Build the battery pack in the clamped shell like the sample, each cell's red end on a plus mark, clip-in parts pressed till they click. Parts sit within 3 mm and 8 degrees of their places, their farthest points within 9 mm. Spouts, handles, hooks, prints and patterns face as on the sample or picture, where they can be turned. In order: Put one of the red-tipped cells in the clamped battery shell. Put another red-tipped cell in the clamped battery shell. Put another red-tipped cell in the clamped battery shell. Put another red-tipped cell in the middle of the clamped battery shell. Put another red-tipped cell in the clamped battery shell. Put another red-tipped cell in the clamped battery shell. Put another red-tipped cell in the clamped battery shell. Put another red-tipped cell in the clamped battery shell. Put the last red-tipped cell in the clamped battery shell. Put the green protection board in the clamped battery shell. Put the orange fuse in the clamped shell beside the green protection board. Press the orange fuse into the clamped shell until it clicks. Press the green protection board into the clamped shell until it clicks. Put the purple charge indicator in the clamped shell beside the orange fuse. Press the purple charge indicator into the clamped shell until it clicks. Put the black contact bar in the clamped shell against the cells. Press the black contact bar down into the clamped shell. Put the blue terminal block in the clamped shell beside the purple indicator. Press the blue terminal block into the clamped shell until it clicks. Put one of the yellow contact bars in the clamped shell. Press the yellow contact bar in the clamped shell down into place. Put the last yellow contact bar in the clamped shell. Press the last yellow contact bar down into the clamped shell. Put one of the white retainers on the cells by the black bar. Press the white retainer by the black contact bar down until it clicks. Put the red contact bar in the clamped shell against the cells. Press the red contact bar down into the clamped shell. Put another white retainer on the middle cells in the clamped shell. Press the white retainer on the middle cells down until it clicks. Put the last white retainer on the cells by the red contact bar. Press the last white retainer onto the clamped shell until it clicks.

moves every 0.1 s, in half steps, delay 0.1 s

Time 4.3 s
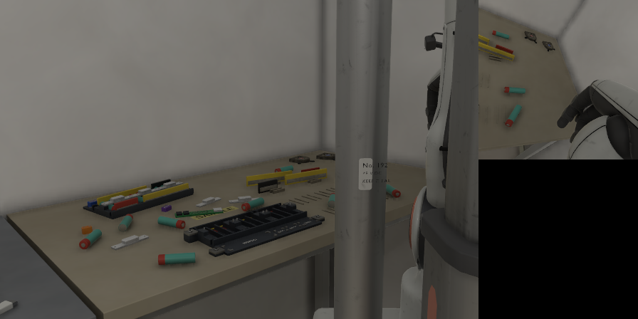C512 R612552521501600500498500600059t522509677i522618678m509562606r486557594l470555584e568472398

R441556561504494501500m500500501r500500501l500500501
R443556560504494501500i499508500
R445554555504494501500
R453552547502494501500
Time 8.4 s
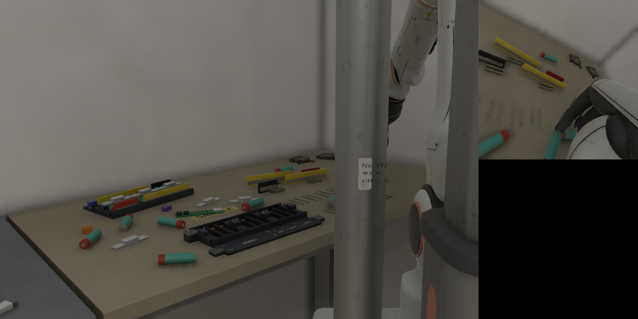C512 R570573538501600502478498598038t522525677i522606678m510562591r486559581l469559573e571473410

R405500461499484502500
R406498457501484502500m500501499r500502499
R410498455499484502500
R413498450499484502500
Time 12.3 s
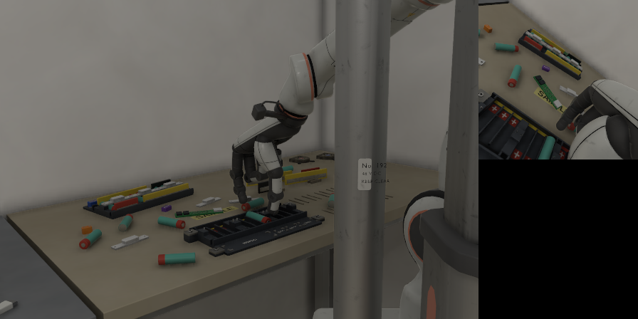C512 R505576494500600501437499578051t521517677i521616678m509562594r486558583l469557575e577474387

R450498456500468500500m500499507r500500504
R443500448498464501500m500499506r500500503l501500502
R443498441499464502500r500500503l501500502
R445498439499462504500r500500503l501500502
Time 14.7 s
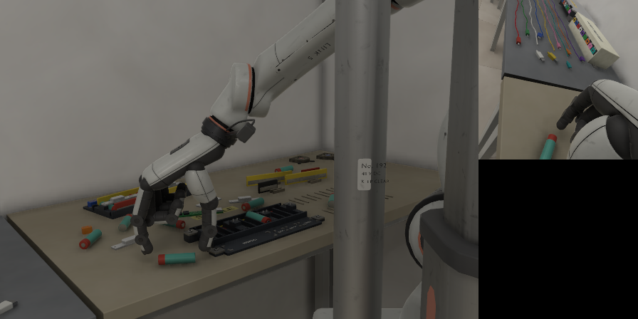C512 R468581449498600501400498493049t521518677i521615678m509562605r486557594l469555585e574472397

R502516499t500504500i500495500
Rt500504500i500495500
R502500499t500504500i500495500
Rt500504500i500494500
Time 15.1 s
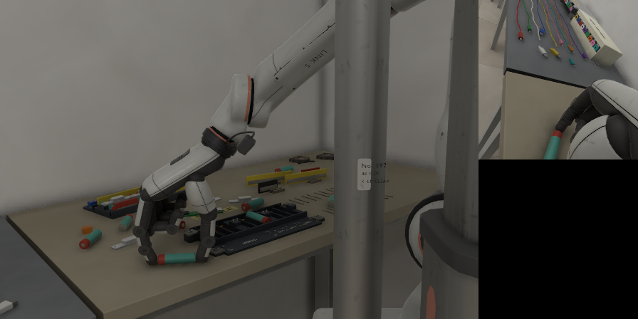C512 R468585449498600501400498494042t521522677i521608678m509562605r486557594l469555585e572472399

Rt500501500i500497500
Rt500505499i500495499m500500498r500500498l501501498
Rt501510499i501491499m500499495r500500496l501501496
R502492499i501491498r500500496
R502480501t501512498i501489498m500500495r500500496l501501496
R502460501m500500495r500500496l501501496
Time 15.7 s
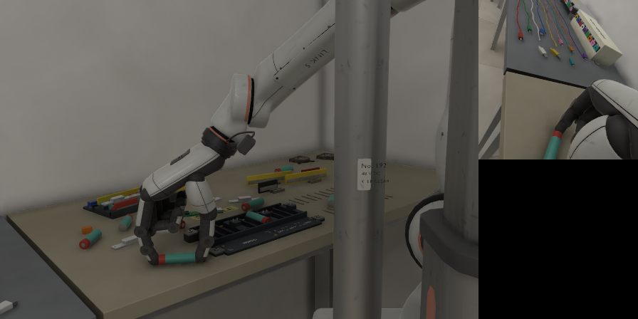C512 R468585449498600501400498494038t521524677i521606678m509561601r486557590l470556581e572472398

R502448501500502500500t500512499r500500496
R504456505500506500500t500511499m500500496r500501496l500501497
R505472511499512498500m500500496r499501496l500501497
R510486520498520499500
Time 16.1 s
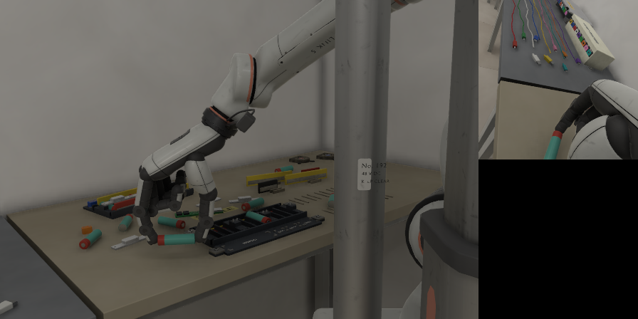C512 R468576449497600501400497496038t521524677i521605678m509561596r486558586l470557577e576473395

R515494529500528500500m500501496r499501496l500501497
R518498532500534500500
R518500534502536499500
R519500536501536498500m500502498r500502498l500501499
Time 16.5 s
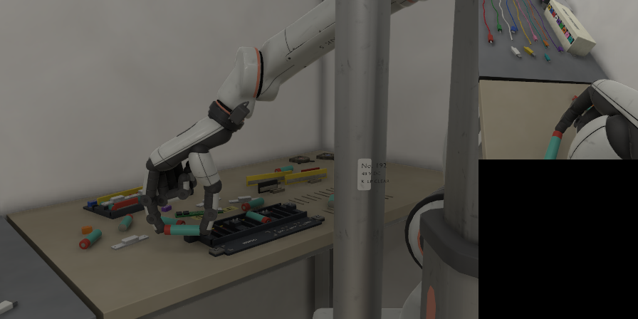C512 R471574455498600500401498516038t521524677i521605678m509562591r486559581l469559573e579473393

R518500534501536498500
R518498534502536499500
R519498536502536499500
R519498536501536498500
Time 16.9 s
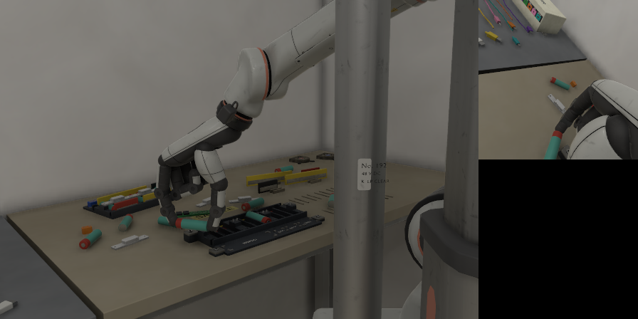C512 R474574462498600500409499542039t521524677i521605678m509564589r486560579l469560572e581474391

R519500536501536498500
R517498537503536497500
R517498537503536497500
R515500531504532499500
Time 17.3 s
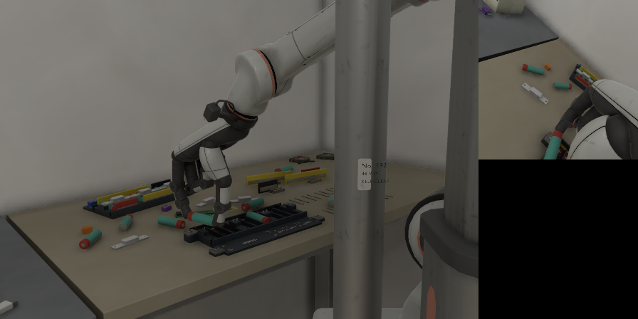C512 R478574470499600499424500565039t521524677i521605678m509564589r486560579l469560572e581474391

R513506523502524499500
R508520514501514498500
R505532509501506498500
R502528501502502499500
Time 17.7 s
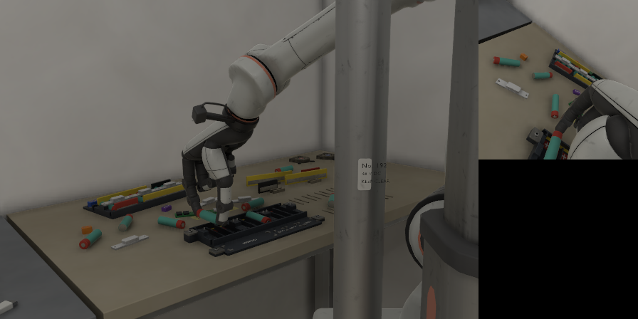C512 R481576476499600499438500579039t521524677i521605678m509564589r486560579l469560572e580473392

R504518499
R504512499
R502508501
R502508499
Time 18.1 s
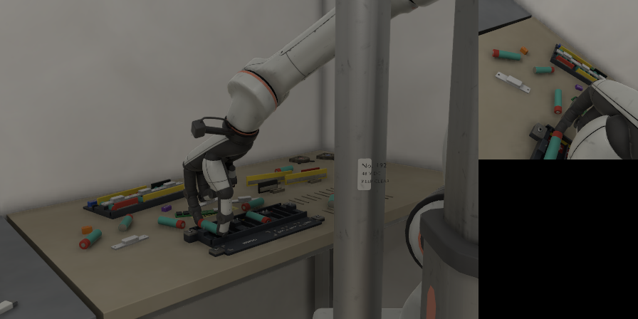C512 R481581476499600500439499579039t521524677i521605678m509564589r486560579l469560572e578473394

hold
hold
Rt501509499i501493499r500501500
R504506499t500503500i500498500
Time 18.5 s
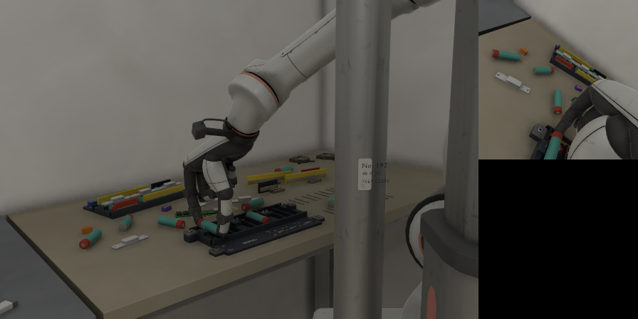C512 R481581476499600501439498579040t521523677i521604677m509564589r486561579l469560572e578473394

R504504499t500499500i500501500r500499500
R502502499t500499500i500501500r500499500
R502494499t500499500i500502500
R502484499t500498500i500503500
R499466502t500495500i500507500m500499503r500500502l500499502
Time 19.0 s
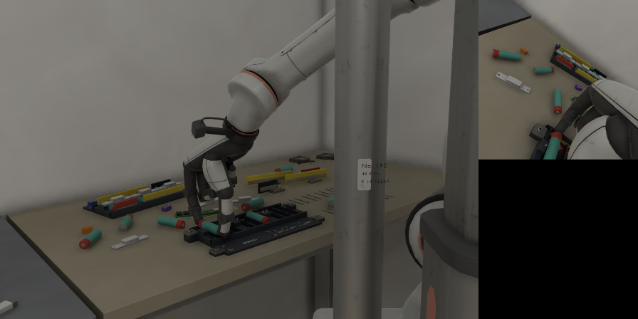C512 R481580476499600500439499579043t521521677i521606677m509564589r486560580l469560572e578473393

R494458508500496500500t500491500i500512501m500499508r500499502l500500504
R478468523500490500500t500494500m500499508r500498508l500498505
R459486539500482500500i500506500m500500509r500498506l501497508
R440498553500474500500m500499508
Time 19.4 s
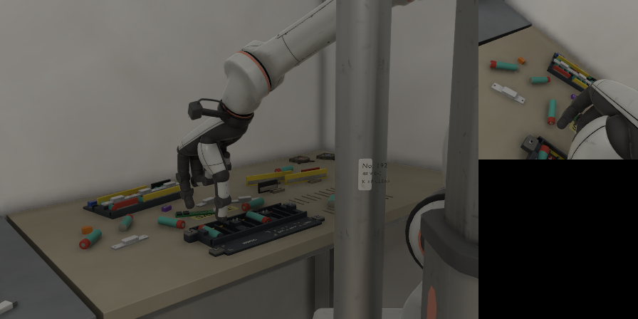C512 R477573479500600500435499576056t521513677i521618678m509563597r486558585l468558577e578473394

R431500564501468502500m500499507r500500503l501500502
R433502563501468504500r500500503l501500502
R443504556502474506500r500500503
R464516535504484505500r500500503
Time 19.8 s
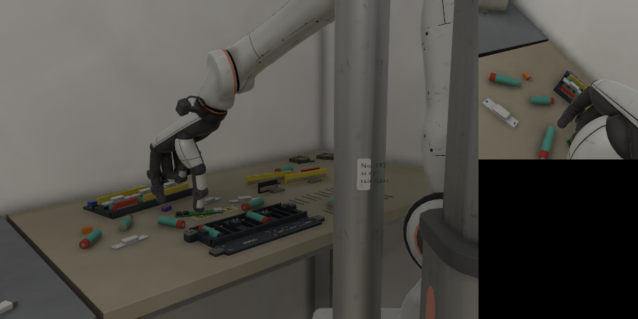C512 R463574493500600500419500559056t521513677i521619678m509562605r486557590l470557582e563473407

R484528515503492503500r500500503l500499502
R495526504
R500518500m500500501
hold
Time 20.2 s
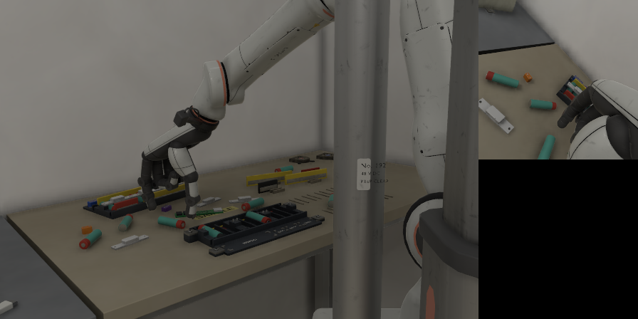C512 R459579497499600501416498554056t521513677i521619678m509562605r486557593l469555585e557474414

hold
hold
hold
R502510499t500505500i500495500
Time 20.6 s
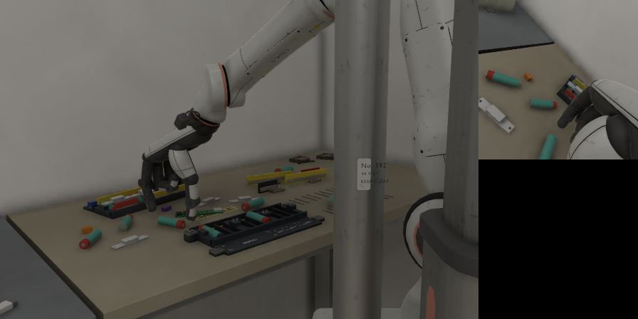C512 R459580497498600502416498554056t521513677i521619678m509562606r486557593l469555585e557474414

R502522499501502502500
R502522499i500495500
R501514498t500504500i500495500
R501506498t500504500i500495500
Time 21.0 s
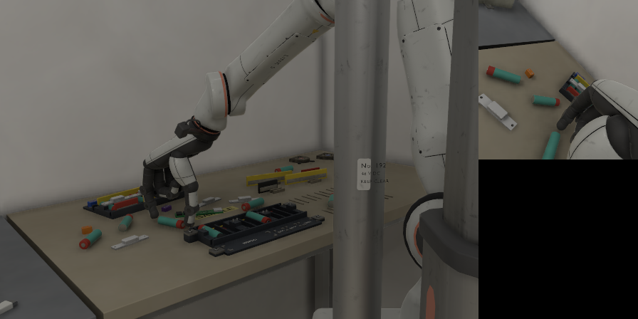C512 R459584497498600502417497555049t521518677i521614678m509562606r486557593l469555585e556474415

Rt500504500i500495500
R502498499t500504500i500495500
Rt500504500i500495500
Rt500504500i500495500
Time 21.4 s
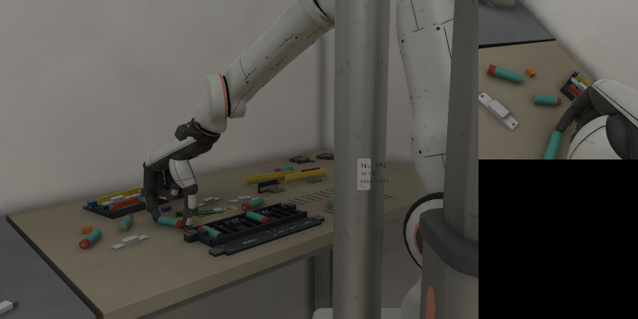C512 R459584496498600502416497555041t521522677i521608678m509562606r486557593l469555585e555475415

Rt500501500i500499500
Rt501505499i501496499m500500498r500500499l501500499
Rt501509499i501492499m500499495r500500496l501501496
R502490499t501510499i501491499
R502478499t501511499i501489499m500500495r500500496l501501496
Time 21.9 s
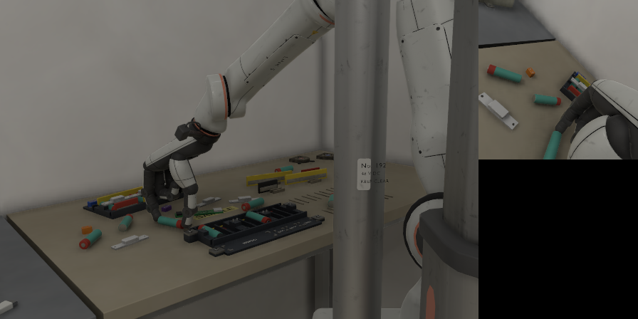C512 R459584496498600502417497555038t521524677i522606678m509561602r486557591l470556582e555475415

R502460499t500511499m500500495r499500496l501501496
R506448498r499500496
R522456496499504498500m500500496r500501496l500501497
R541474492499510498500m500500496r500501496l500501497
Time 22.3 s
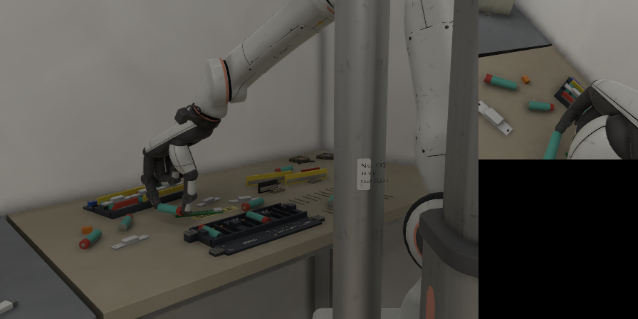C512 R460576496497600502417497555038t521524677i522606678m509561597r486557586l470557578e558474413

R569490486498518499500
R591494482498522499500m500501496r500501497l500501497
R602498479499524498500
R604500478499526498500t501511499m500501497r499502498l500501498
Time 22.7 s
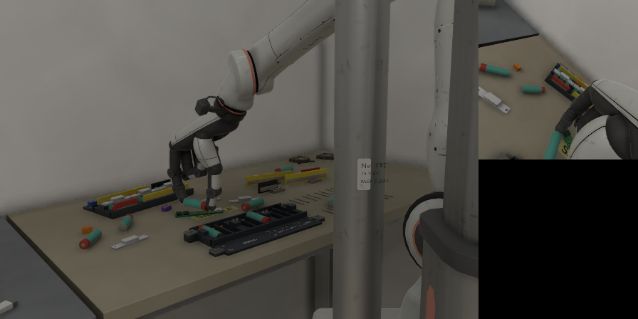C512 R476574493498600501425498566038t521524677i522606678m509562592r486558581l469559574e567472403

R596502480499524496500m500502498
R583506484499520496500
R555520490499514496500r500502499
R529530494
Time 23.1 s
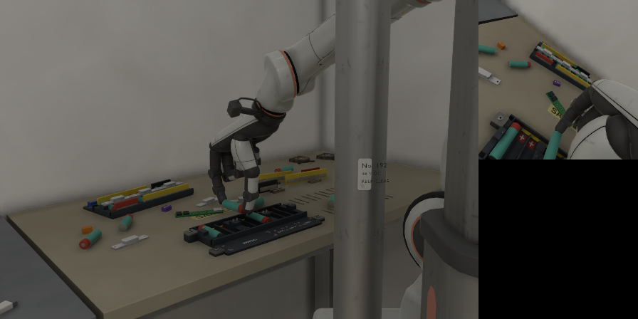C512 R495575489498600501438498578039t521525677i521606678m509564589r486560580l469560573e578473389

R510528497499502496500
R504518501
R502514501
R502510499
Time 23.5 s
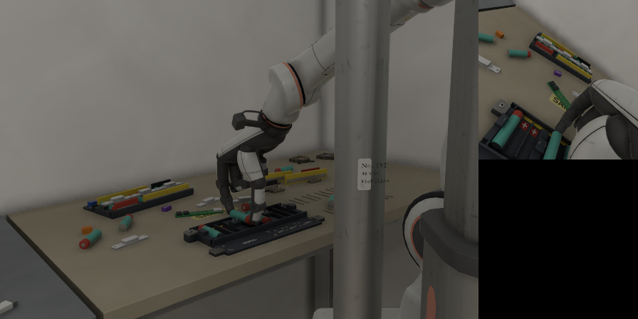C512 R497580488499600501439499579039t521525677i521606678m509564589r486561580l469560573e578473389

hold
R502502499
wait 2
Rt501508499i501492499
R502498499t500503500i500497500
Rt500499500i500501500
R502496499t500499500i500501500
